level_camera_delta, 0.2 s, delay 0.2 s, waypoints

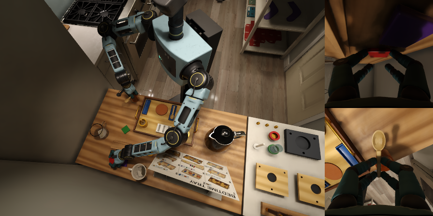R -298 928 509, -1 100 1, -74 -1 68, 5, tips 19 -10 131, 19 11 131, -19 10 131, -19 -11 131. L -416 1008 72, -70 70 -14, 19 0 -98, 44, tips 19 30 131, 19 -30 131, -19 -22 130, -19 22 130. Base. Camera 1035, -8 92 39, 100 9 0

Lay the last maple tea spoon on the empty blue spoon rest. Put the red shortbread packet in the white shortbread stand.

R566505474499458499495t500509496i500485493m500486493r500514493 L500500500501500501485t500495499i500508498m500500500r500500500 B500500500
